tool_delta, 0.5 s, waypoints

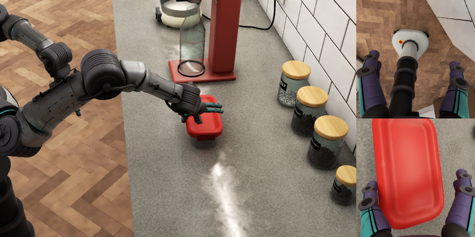R 75 816 971, 29 77 57, 93 -38 4, 83, tips 0 -54 94, 8 54 95, -8 53 95. L -314 851 1045, 0 100 0, 81 0 -59, 83, tips 0 50 96, 8 -49 97, -8 -49 97. Camera 1813, 1 65 76, 100 -1 0

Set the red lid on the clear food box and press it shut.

R503526515500500500500t500500500i500500500m500500500 L500500500
